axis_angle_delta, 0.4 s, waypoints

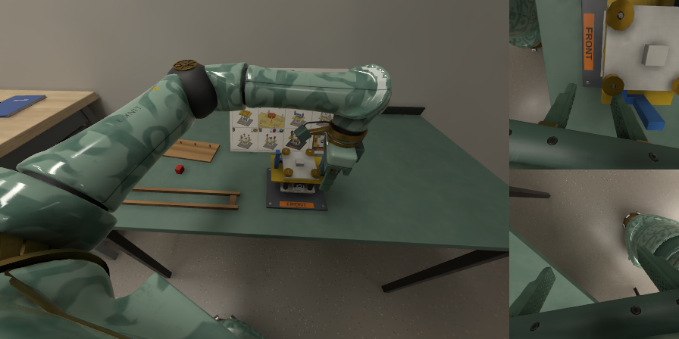R 388 -351 197, 1 0 -100, -100 5 -1, 110. L 522 19 119, 0 0 -100, 97 24 0, 47. Base. Head 29 46. Camera 186 38 445, 61 33 -72, 48 -88 0

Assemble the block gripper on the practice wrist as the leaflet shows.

right position: -0.1 0.0 0.0
left position: -2.7 0.7 0.1; rotation: -0.88 0.46 0.11 0.3; gripper: 4.6
base: 0.0 0.0 0.0
head: -0.1 0.1
